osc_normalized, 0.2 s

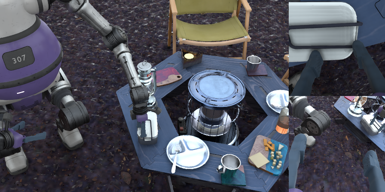R 361 -58 279, -42 78 -46, 88 47 -1, 100. L 426 402 80, 7 -1 -100, 96 -26 7, 55. Camera 1378 -132 1280, -64 37 -67, 51 86 -1

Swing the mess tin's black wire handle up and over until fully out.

[0.000, 0.000, 0.000, 0.000, 0.000, 0.000, -1.00, 0.015, 0.000, 0.000, 0.000, 0.000, 0.000, -0.26]
